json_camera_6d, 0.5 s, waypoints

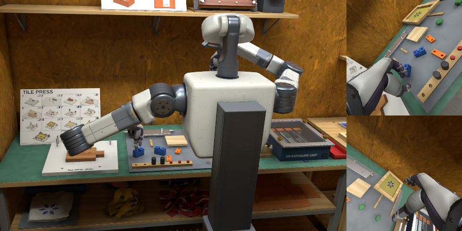R 211 -205 1855, -4 93 36, -17 -36 92, 96, tips 15 -12 123, 21 106 124, 4 106 125, -13 107 122, -28 104 102. L -171 140 1751, -5 93 35, -18 34 -92, 24, tips 15 -27 124, 23 -65 125, 6 -66 125, -10 -40 66, -21 -39 60. Base. Camera 869, 4 -93 -36
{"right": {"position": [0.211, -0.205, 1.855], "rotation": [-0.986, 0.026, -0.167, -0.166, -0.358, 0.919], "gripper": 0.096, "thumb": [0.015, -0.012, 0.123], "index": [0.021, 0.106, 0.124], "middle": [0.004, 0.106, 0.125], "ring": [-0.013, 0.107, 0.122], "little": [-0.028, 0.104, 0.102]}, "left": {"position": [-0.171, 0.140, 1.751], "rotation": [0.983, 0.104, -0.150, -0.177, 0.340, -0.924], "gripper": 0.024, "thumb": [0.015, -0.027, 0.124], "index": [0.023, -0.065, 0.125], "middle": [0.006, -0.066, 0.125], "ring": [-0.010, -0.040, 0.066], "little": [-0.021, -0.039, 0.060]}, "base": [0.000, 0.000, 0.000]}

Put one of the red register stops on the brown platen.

{"right": {"position": [0.211, -0.205, 1.855], "rotation": [-0.986, 0.025, -0.168, -0.165, -0.358, 0.919], "gripper": 0.096, "thumb": [0.015, -0.012, 0.123], "index": [0.021, 0.106, 0.124], "middle": [0.004, 0.106, 0.125], "ring": [-0.013, 0.107, 0.122], "little": [-0.028, 0.104, 0.102]}, "left": {"position": [-0.009, 0.188, 1.750], "rotation": [0.937, 0.157, -0.313, -0.348, 0.323, -0.880], "gripper": 0.022, "thumb": [0.015, -0.028, 0.124], "index": [0.023, -0.066, 0.125], "middle": [0.006, -0.065, 0.125], "ring": [-0.010, -0.040, 0.067], "little": [-0.021, -0.039, 0.060]}, "base": [0.000, 0.000, 0.000]}
